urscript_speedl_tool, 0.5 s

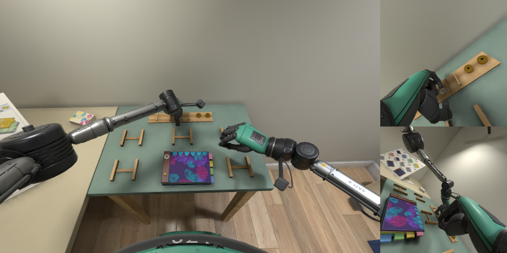R 112 455 302, -54 77 34, -66 -64 40, 0, tips 15 41 124, 22 51 125, 4 50 125, -13 51 122, -27 53 109. L -54 546 496, -1 100 0, 3 0 -100, 19, tips 17 -23 106, 17 -70 108, 7 -44 74, -10 -40 66, -22 -39 60. Base. Head 0 48. Camera 565, 0 77 64, 100 0 0

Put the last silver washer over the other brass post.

speedl(in_tool([0.000, 0.000, 0.000, 0.00, 0.00, 0.00]), a=5) # right
rq_move(255) # right
set_thumb([0.000, 0.000, 0.000]) # right
set_index([0.000, 0.000, 0.000]) # right
set_middle([0.000, 0.000, 0.000]) # right
set_ring([0.000, 0.000, 0.000]) # right
set_little([0.000, 0.000, 0.000]) # right
speedl(in_tool([-0.007, -0.039, -0.020, 0.01, 0.00, 0.00]), a=5) # left
rq_move(205) # left
set_thumb([0.000, 0.000, 0.000]) # left
set_index([0.000, 0.000, 0.000]) # left
set_middle([0.000, 0.000, 0.000]) # left
set_ring([0.000, 0.000, 0.000]) # left
set_little([0.000, 0.000, 0.000]) # left
set_base([0.000, 0.000, 0.000])
set_head([0.00, 0.00])
